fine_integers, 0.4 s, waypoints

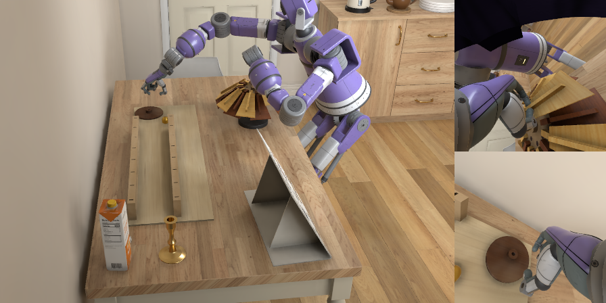R 677 -362 93, -6 -6 -100, 85 -52 -2, 27, tips 16 18 107, 17 76 108, 7 44 74, -10 40 66. L 289 -11 223, 3 -51 -86, 100 5 1, 0, tips 17 -36 106, 19 -55 108, 7 -45 62, -10 -43 56. Base. Camera 1316 1918 1147, -35 -79 -50, -91 40 1
67666,-36191,9338,27157,15280,-1330,2733,1617,1764,10668,1650,7607,10770,669,4387,7398,-990,4019,6552,28900,-1105,22293,18664,19520,-5034,0,1745,-3644,10591,1874,-5532,10759,670,-4474,6234,-991,-4277,5559,0,0,0

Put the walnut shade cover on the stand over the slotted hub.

71492,-36093,5703,25277,18594,-101,2769,1583,1770,10662,1660,7629,10739,668,4362,7356,-992,4018,6560,28017,-1149,20339,18991,19367,-5216,0,1997,-5351,9617,2247,-3968,9774,668,-4475,6226,-989,-4280,5552,1,-2,0
